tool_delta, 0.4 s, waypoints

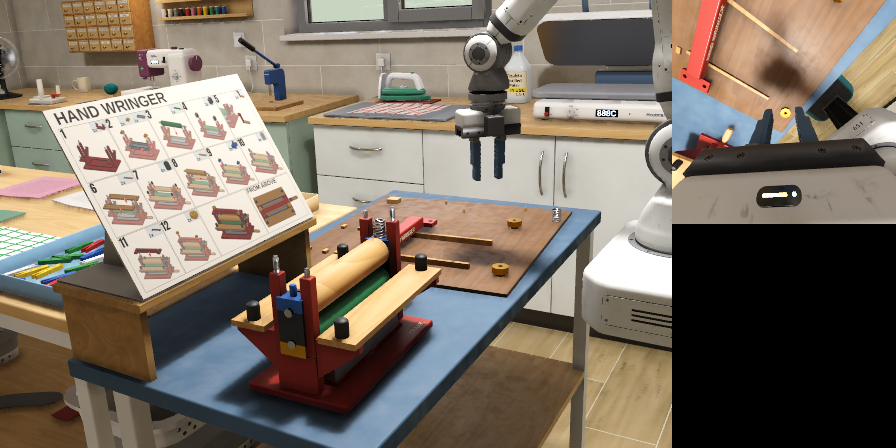R 264 343 1344, -1 100 -1, 99 1 15, 31. Base. Camera 528, -2 30 95, 100 6 0

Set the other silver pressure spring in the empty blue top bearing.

R580597526500502554500 B500500500
